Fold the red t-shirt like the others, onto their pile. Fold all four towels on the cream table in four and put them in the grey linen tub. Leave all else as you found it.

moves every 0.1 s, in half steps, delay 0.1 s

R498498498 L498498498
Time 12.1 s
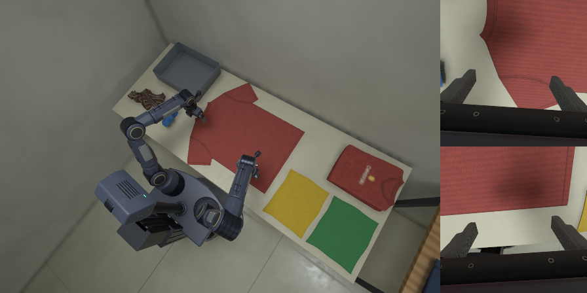C572 R501798301500600500581500442110e480705234 L425788389500600500581500442110e369709339

R506494498500504500500
R516484496502510498500
R530474496502516496500
R540466494502520494500
R548458494502524494500
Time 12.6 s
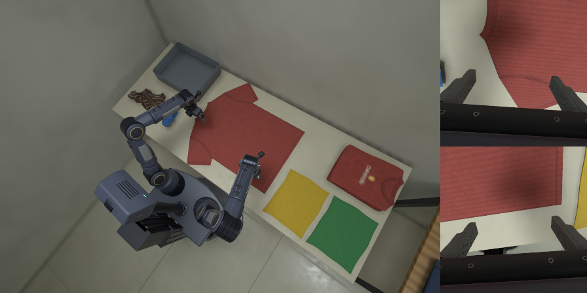C572 R506794301502600501576499435110e479705233 L425788389500600500581500442110e368709339

R556450492502530494500
R558450492502532492500
R560448492504532492500
R564446491504532492500
R562448491502532492500
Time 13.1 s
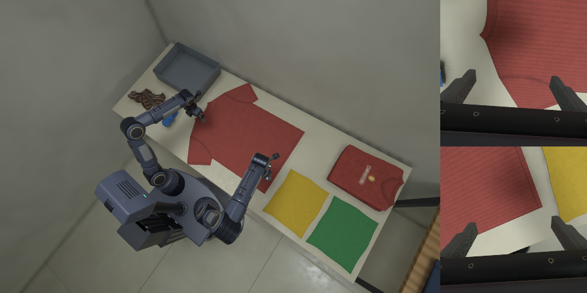C572 R521781299508600502555497416110e478704232 L425788389500600500581500442110e368709339

R560450492502532492500
R560448492504532492500
R560448490504532492500
R562446490502534492500
R562446491502534492500
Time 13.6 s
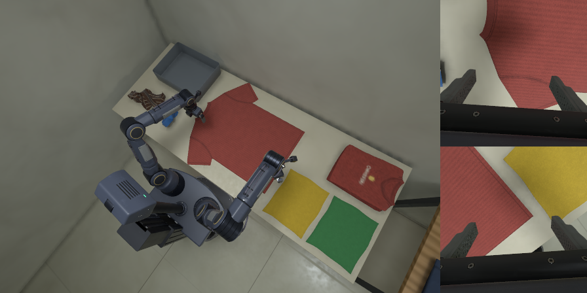C572 R538767297516599501527497404110e480705234 L425788389500600500581500442110e368709339

R560448492502532492500
R560448490504530492500
R562448490504532490500
R558452492502530492500
R548456494502526494500
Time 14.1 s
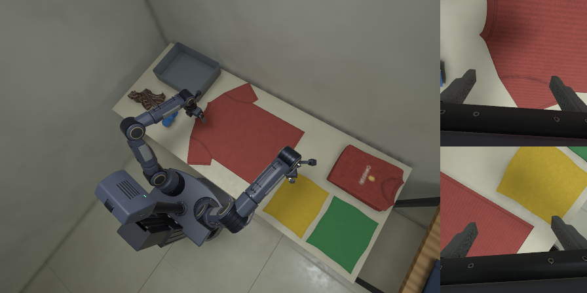C572 R555753295522597498497498400110e485707241 L425788389500600500581500442110e368709339

R540464494502522494500
R530472494502518494500
R518482496502510496500
R506490496500504498500
hold
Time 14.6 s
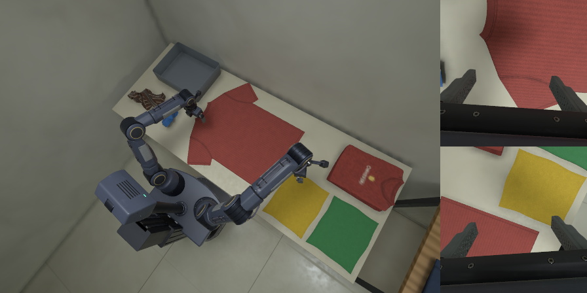C572 R563746294525597495482500402110e490710248 L425788389500600500581500442110e368709339

hold
hold
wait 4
R494504496500502500460 L498502494500496500460
R490510496502502502460 L498506490500490500460
R488516494502502502460 L496508484500484500460
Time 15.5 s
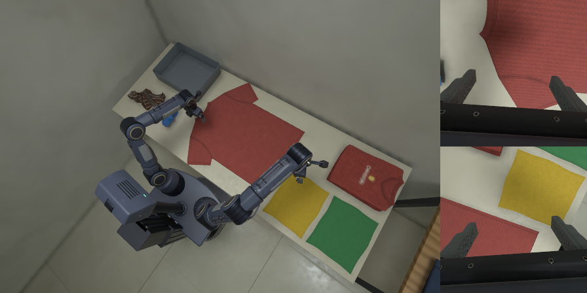C572 R563747293525597495481500402110e490710248 L425789389500600500582500443110e368709339

R486522494500504502460 L496508482500482500500
R484526494500506502460 L494510478500478500460
R482528494502504502460 L494512476500476500460
R482534492502506504460 L494514472500472500460
R480538490502506504500 L494516470500468500464
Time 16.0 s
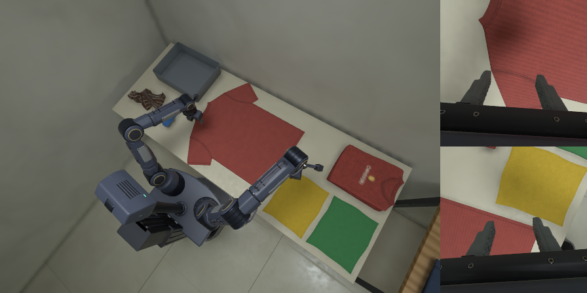C572 R559754292523597495477501403048e487708244 L424792383500600500592500461059e367708336

R478540492502506504500 L494516468500466500500
R476540492502508504500 L492518466500466500500
R476542490502508504500 L492518466500466498500
R476542490502508504500 L494518466500466498500
R476542490502506504500 L494518466500466500500
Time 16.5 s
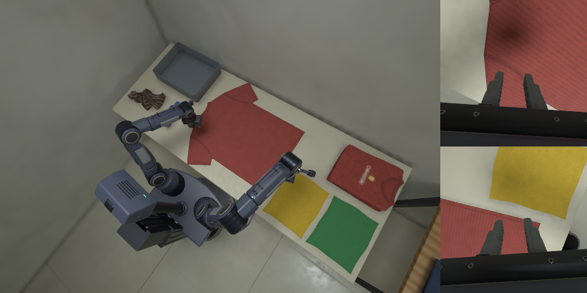C572 R554765290519598495470501404030e485707240 L422797375500600500600500491030e365706332

R476542492502506504500 L494518466500466500500
R478542492502508504500 L492516466500466500500
R476542490502508504500 L492516466500466500500
R476540490502506504500 L492518468500466500500
R476540492502506504500 L492518466500466500500
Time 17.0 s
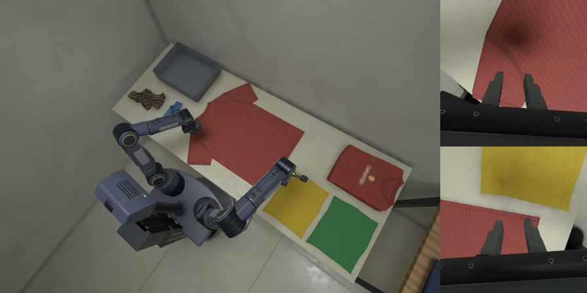C572 R548777288515599496464501407030e483706237 L421802366500600500597500523030e364705329

R478542492502508504500 L494518466500466500500
R478542492502508504500 L494518468500466500500
R476542492502508504500 L492518468500466500500
R476540492502506504500 L492516466500466500500
R476540490502506504500 L492518466500466500500
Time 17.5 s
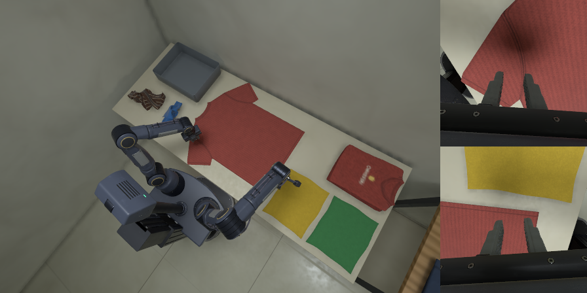C572 R542789286511599497458502409030e482706236 L419807358500600500585500552030e363704327

R478540490502506504500 L494518468500466500500
R478542492502508504500 L494518466500466500500
R476542492502508504500 L494518466500466498500
R476542492502508504500 L492518466500466498500
R476542492502508504500 L492518466500464500500
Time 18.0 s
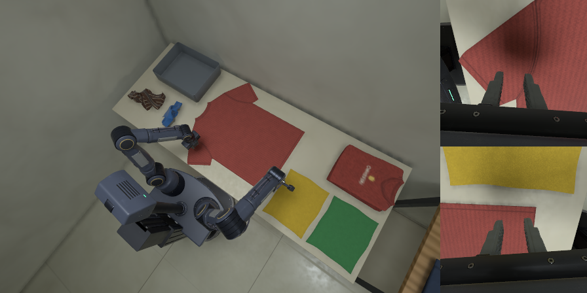C572 R536800284507600498452501412030e483706236 L418812349500600500565500576030e363703325

R476542492502506504500 L494518466500466500500
R478540492502506504500 L494518468500466500500
R478540490502508504500 L492516468500466500500
R478538490502508504500 L492516468500468500500
R480534492502506504500 L494516472500472500500
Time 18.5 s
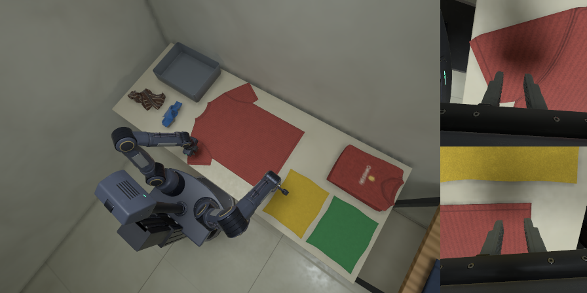C572 R531812282503600499446501416030e484707237 L416817340500600500537500593030e364702323

R482530494502504504500 L494514474500474500500
R484528496502504502500 L494512478500478500500
R486522496500504502500 L496510480500480500500
R488518496500504502500 L496508484500484500500
R490514496 L496506488500488498500
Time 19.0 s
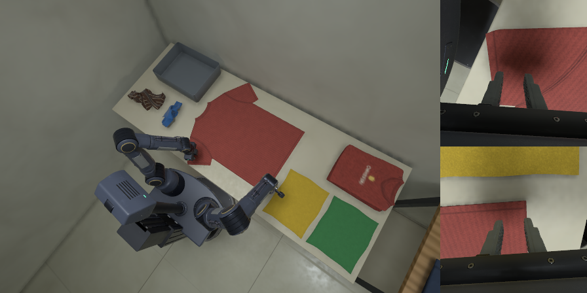C572 R527819281500600500442500418030e486708239 L415821334500600500516500599030e367702322

R494508496 L496502492500494498500
hold
hold
hold
R498514500 L498516494500498500500
R500532498 L496532486
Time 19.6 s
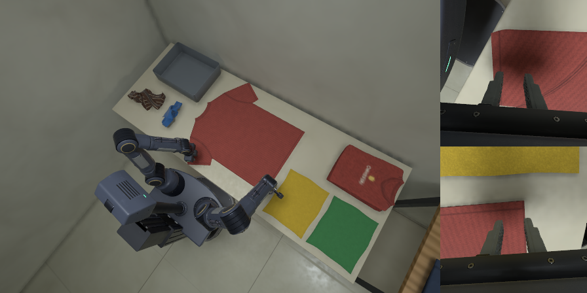C572 R526821280500600500442500419030e487708240 L415821333500600500512500599030e367702321

R502542496 L494542482498496502500
R500542496 L492542482e556504500
R498542496 L492542482500496500500e562504491
R500538496 L494536484e558506490
R500522498 L494522490500498500500e536506494
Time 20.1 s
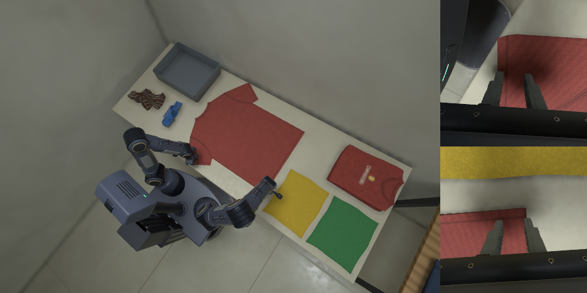C572 R526832280500600500442500419030e493711245 L414832329499600500509500600030e380703322

hold
hold
R498498500
hold
hold
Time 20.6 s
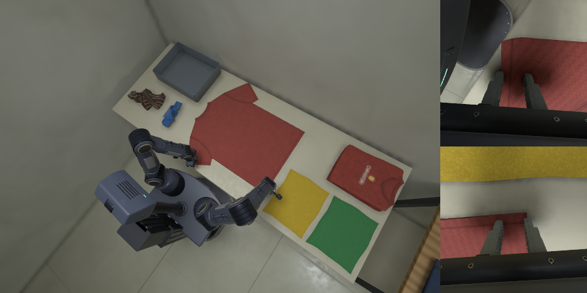C572 R526835280500600500442500419030e494712247 L413835328499600500508501600030e384704321

hold
L500502498
R498500500 L500504498
L498506500
hold
hold
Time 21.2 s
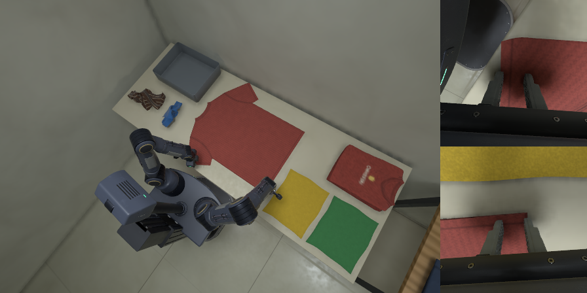C572 R526835280500600500442500419030e494713247 L413835328499600499508501600030e386704321

hold
R498500498 L498502500
R498502498 L498504500
L498506498
R498500500
R498500500
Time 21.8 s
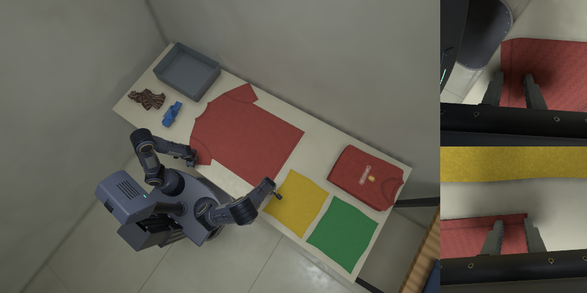C572 R526835280500600500442500419030e495713247 L413836328499600500508501600030e386704321

R498502500 L498504500
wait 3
R498502500500500500497 L498506500500500500497
hold
L498504500
R498502500500500500496 L498504500500500500496
L498506500500500500508
R498502498500500502497 L498506498500500500497
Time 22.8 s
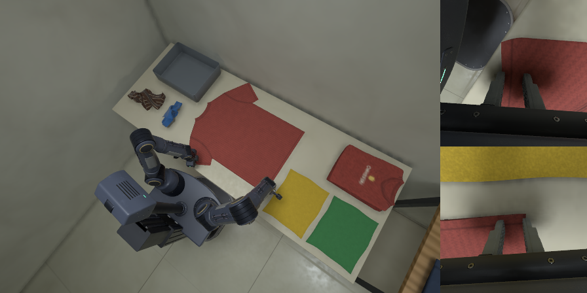C572 R526836280500600500442500419026e495713247 L413836328499600499508501600026e386704321

L498504498
R496502498500500500497
L498506498500500500496
R498502498500500500497 L498506498500500500508
R498502498 L498504500500500500497
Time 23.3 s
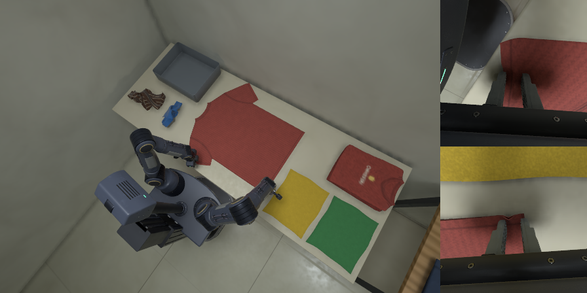C572 R526836280500600501442501419020e495713247 L413836328499600499508501600022e386704321

R498502498498500500497
hold
R498502498500500502497 L498506498500498500508
L498506498500498500497
R498502496500500500497
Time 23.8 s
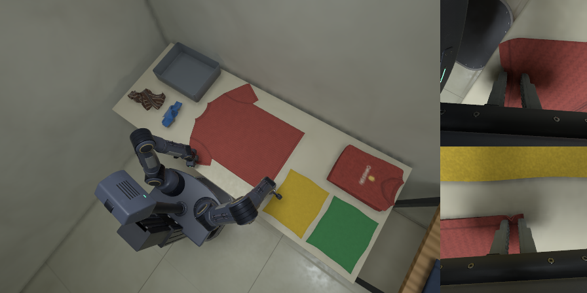C572 R526836280500600500442500419012e495713247 L413836328500600499508501600020e386704321

hold
R498502498500500500497 L496504498
L496504498500500500497
hold
L498506500500500500497
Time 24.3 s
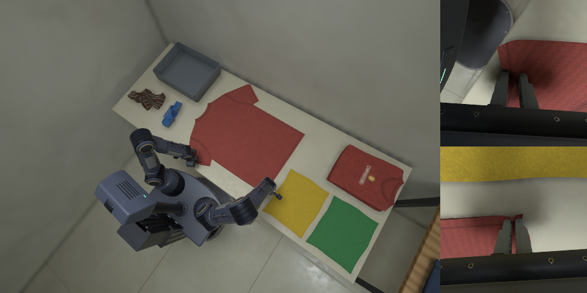C572 R526836280500600501442501419005e495713247 L413836328500600499508501600015e386704321

hold
R498504498 L498506498500500500497
hold
R498502498 L498506498500500500497
hold
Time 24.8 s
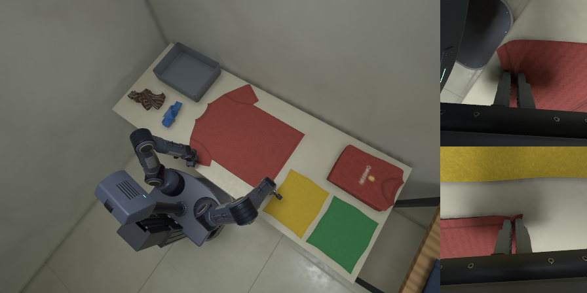C572 R526836280500600501442501419005e495713247 L413836328500600499508501600009e386704321

L498504500
R498502500 L498504502
R500502502 L498506504
R502502504 L498506504500500500508
R502502504 L498506506
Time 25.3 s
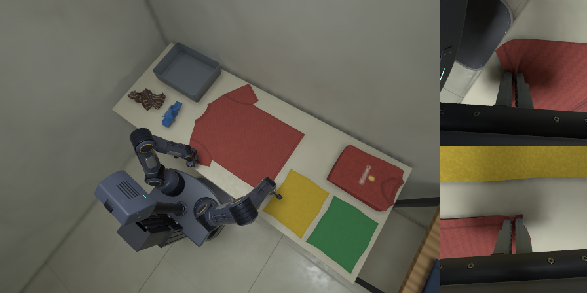C572 R527836280500600501442500419005e495713247 L413836328500600499508501600005e386704321

R502502504 L498506508
R502502506 L498506508
R502502506 L498504506
R502502504 L498506506
hold
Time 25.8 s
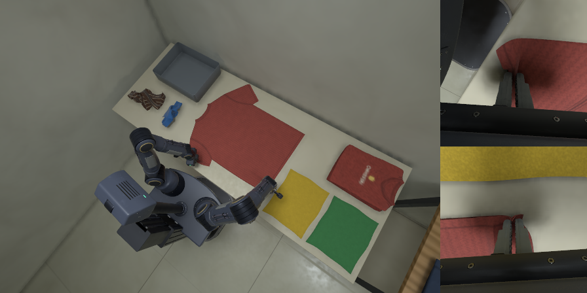C572 R528836282500600501442500419005e495713248 L413836330500600499508501600005e385704322

hold
hold
hold
L498504502502500500490
hold
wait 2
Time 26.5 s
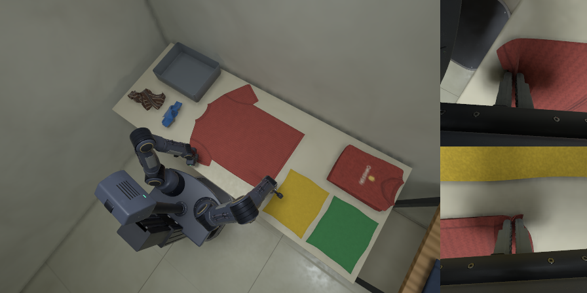C572 R528836282500600501442500419005e496714248 L413835330499600500508500600005e386704322

R498504500
hold
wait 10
R498496498500500500533
R498492498
R496488498
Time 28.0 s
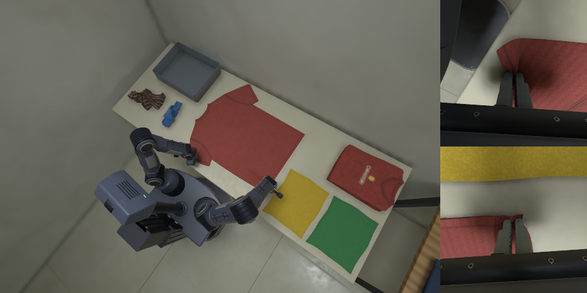C572 R528835282500600500442500419005e495713248 L413836330499600500508500600004e386704322

R496484498
R496484496
R496486496498500500500
hold
R500496500
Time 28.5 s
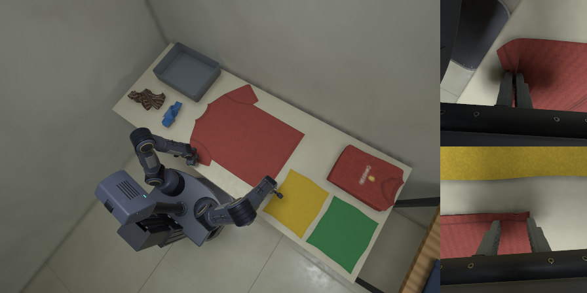C572 R527832281500600500442500419038e493712246 L413836330499600500508500600004e385704322

hold
hold
R496506498
R496512498
R498516498502500500500
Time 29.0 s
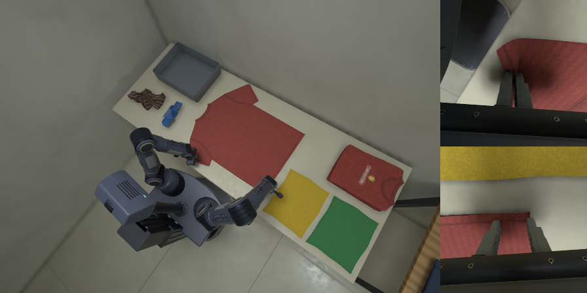C572 R527833281500600500442499419038e493712247 L413836330499600500508500600004e385704322

R498516498
hold
hold
hold
R498500500
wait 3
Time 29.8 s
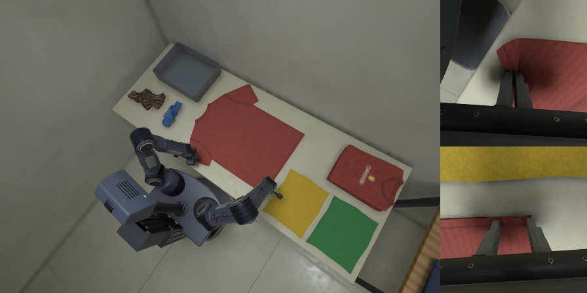C572 R527835281500600500442500419038e495713248 L413836330499600500508500600004e385704322

R498500502
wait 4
R498502498
R498504500
hold
hold
R498504498
hold
hold
R498504500500500500496
hold
hold
hold
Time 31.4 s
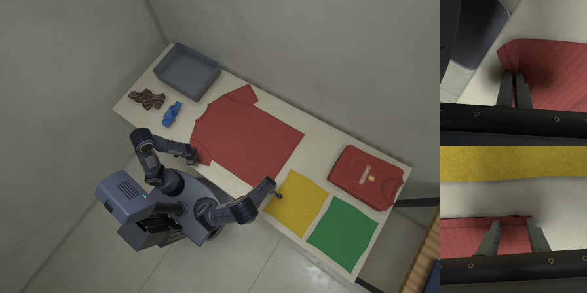C572 R527836281500600501442501419038e495713248 L413836330499600500508500600004e386704322

hold
R498504498500500500496
hold
R498504498500500500496
hold
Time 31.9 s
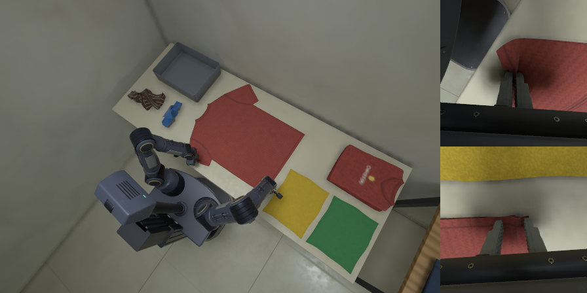C572 R527836281500600501442501419030e495713248 L413836330499600500508500600004e386704322

R496504498498500500496
hold
R498504498500500502496
hold
R498504498500500500496
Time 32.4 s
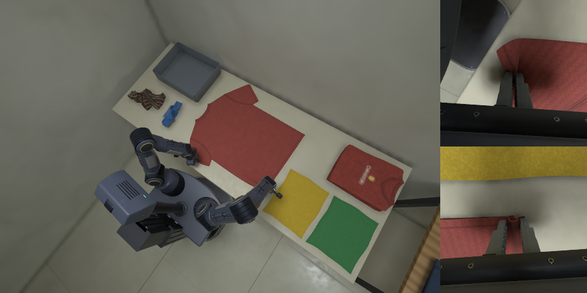C572 R527836281500600501442501419019e495713248 L413836330499600500508500600004e386704322

hold
R496506498498500500496
hold
R498504496500502502497
hold
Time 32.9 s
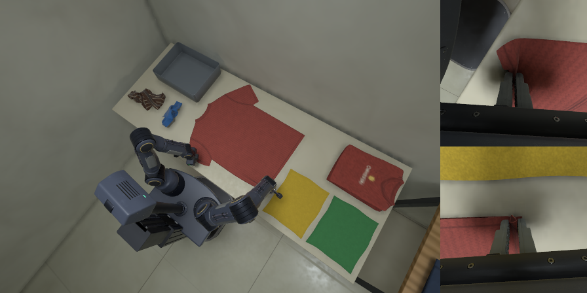C572 R527836281501600500442501419012e495713248 L413836330499600500508500600004e386704322

R498504498500500500497
hold
R496506498498500500497
hold
R496504498
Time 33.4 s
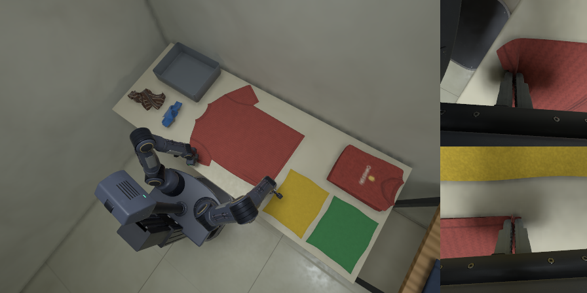C572 R527836281501600500442501419004e495713248 L413835330499600500508500600004e386704322

hold
hold
R498504498500500502505
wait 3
R496506498500500500505
hold
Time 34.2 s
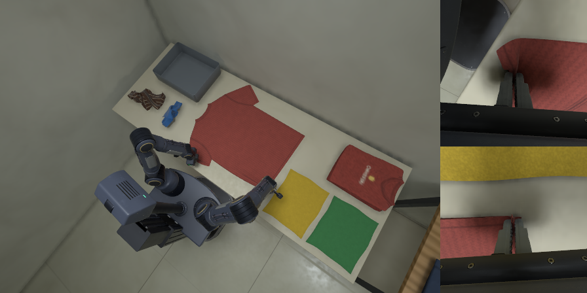C572 R527836281500600500442500419004e495713248 L413836330499600500508500600004e386704322

R498504498
hold
hold
R496502498 L498498500500502498500
R498498498 L500490502500506498500
R498492498 L502478502500510500500e478490484
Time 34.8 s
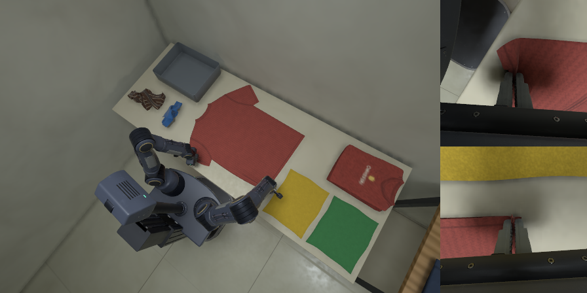C572 R527836281500600500442500419004e495713248 L413835331500600500509500600004e385704322

R500486500 L504466504502512500500e468488480
R502480504 L508454510502514500500e452488488
R502478506 L510448518500516500500e448492494
R504478508 L516446524498516500500
R508480510500502500500 L520446530500516500500
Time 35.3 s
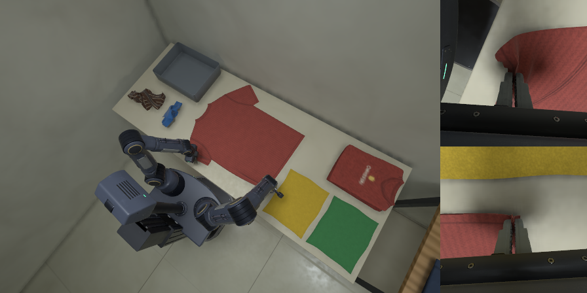C572 R528831282500600500442500419004e494712247 L416824334500600500522500598003e374702319

R508480512 L526446536500518500500
R508482512 L528448540500518500500
R510482514 L532452544500516500500
R512484516 L536456548502516500500
R514486518 L538462552500518500500
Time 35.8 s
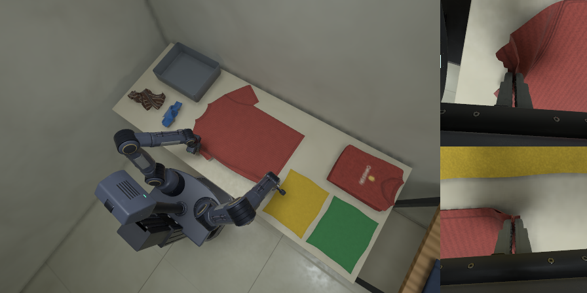C572 R531827286500600500441500419004e493711247 L424810344500600500536500593004e368702320

R512488518 L540466558500518500500
R514488520 L542470562500518498500
R514490520 L544476560502518498500
R514492520 L546482562502516500500
R516494522 L549488564500516500500
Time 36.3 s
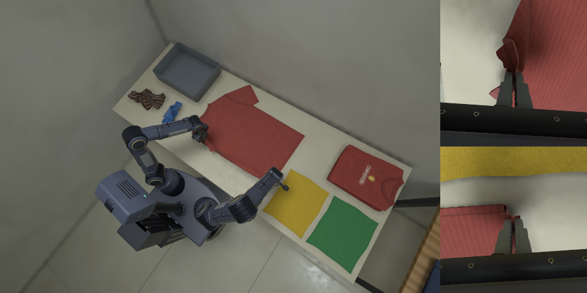C572 R535824291500600500441500419004e494712249 L435803360500600500551500586003e376703324

R516498522496500502500 L547494564496518502500
R514498520494500504500 L544500562494518504500
R510500516492500504500 L538506556494516504500
R508500512494500504500 L532508546494512504500
R506500510494500504500 L524508534496510502500
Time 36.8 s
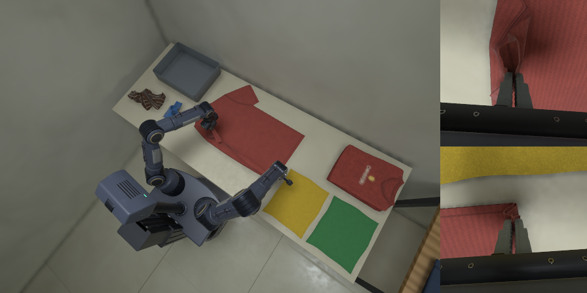C572 R539824296497600496441494419004e497716255 L448802376496600496563506577003e391711334

R504500508 L518506524498508502500
R502500504498500502500 L508504514
hold
hold
L498498498
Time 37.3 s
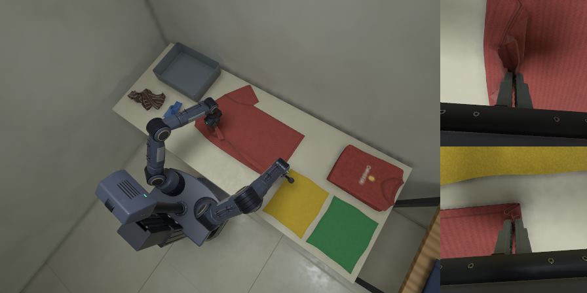C572 R540824298494600493441491419004e499718258 L451804381495600494566508574003e397716339

hold
L498498498498502500500
hold
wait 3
R498498500 L500500502
R504498508498498500500 L508502510500504500500
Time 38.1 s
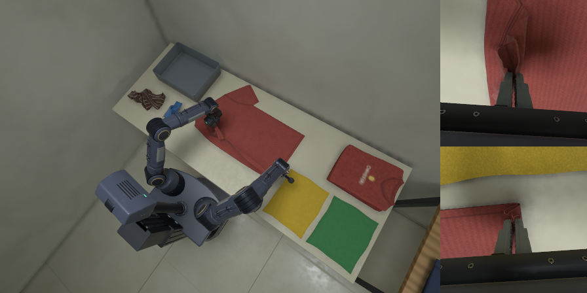C572 R540824298495600493441491419004e499718258 L451804380495600493567508574003e397716339

R510498516496498500500 L518504518500508500500
R512500518494500502500 L528514532500512500500
R510504516492500504500 L532524542500514500500
R510508514492500506500 L534532546500514500500
R508510514492500506500 L532534544500516498500
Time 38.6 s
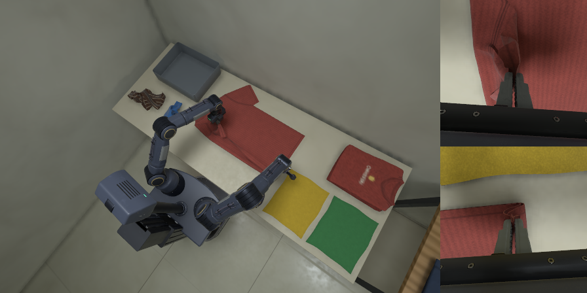C572 R543824301493599489442487420004e501721262 L457807387494600494572509569003e404722343

R508512510492500506500 L530538540502516498500
R506512510492500506500 L526542538502516498500
R506512508492500506500 L522544534500516500500
R504514508492500506500 L520548530500516500500
R504514506490500506500 L518548524500516500500
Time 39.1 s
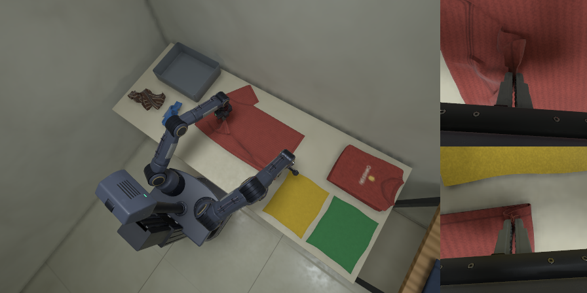C572 R545828305487597482443478421004e505728269 L465817398493600495581509558003e413736351

R502516504490500504500 L514548520502516498500
R502516502492500504500 L510546514502514498500
R500514502492500506500 L506542510500514500500
R500512500494500504500 L502532506500512500500
R498508500496500502500 L500522502500510500500
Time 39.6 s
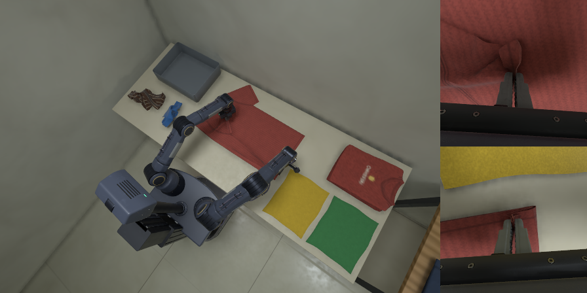C572 R546832306482595474445468423004e508735275 L469830403493600496588509546003e418747355

R496504498
L498502498
R498500498
hold
hold
hold
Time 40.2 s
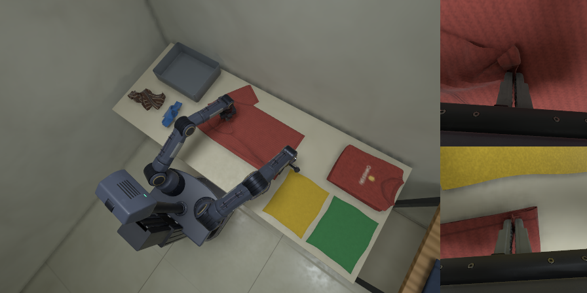C572 R546834306481594472445466424004e509737276 L470833403492600496590509542004e418749356

L496498498
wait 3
R498500500500500500536 L496500498500500500537
hold
hold
R498498498
